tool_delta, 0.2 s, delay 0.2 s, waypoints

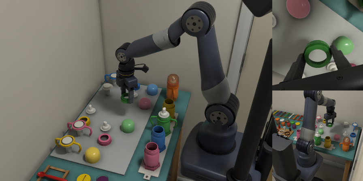R -52 761 1025, -1 100 0, 51 1 -86, 57. Base. Camera 883, -1 58 82, 100 1 0

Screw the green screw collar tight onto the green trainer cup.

R553625449499500456497 B500500500
